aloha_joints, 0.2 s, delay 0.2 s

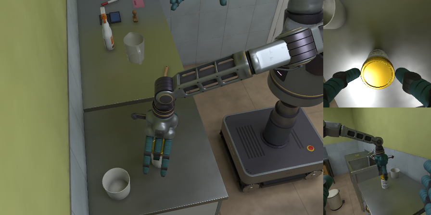R joints 41 21 10 126 72 71 -58, 600 -155 480, 43 90 -7, 90 -43 -10, 202, tips 0 -119 232, 37 116 235, 0 116 235, -37 116 235. L joints 24 62 27 59 132 -61 -98, 898 367 144, 10 -1 -99, -32 -95 -2, 79, tips 0 56 231, 37 -132 229, 0 -51 234, -37 -131 229. Torso joints 273. Camera 1000 1108 1321, -10 -62 -78, -98 20 -3
[0.418, 1.077, 0.467, 1.023, 2.298, -1.060, -1.716, 0.39, 0.000, 0.056, 0.231, 0.037, -0.132, 0.229, 0.000, -0.051, 0.234, -0.037, -0.131, 0.229, 0.713, 0.368, 0.183, 2.197, 1.261, 1.234, -1.009, 1.00, 0.000, -0.119, 0.232, 0.037, 0.116, 0.235, 0.000, 0.116, 0.235, -0.037, 0.116, 0.235, 0.273]

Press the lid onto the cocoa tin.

[0.415, 1.081, 0.461, 1.027, 2.290, -1.050, -1.708, 0.32, 0.000, 0.051, 0.231, 0.037, -0.132, 0.229, 0.000, -0.043, 0.233, -0.037, -0.132, 0.229, 0.712, 0.370, 0.183, 2.195, 1.260, 1.234, -1.007, 1.00, 0.000, -0.119, 0.232, 0.037, 0.116, 0.235, 0.000, 0.116, 0.235, -0.037, 0.116, 0.235, 0.273]
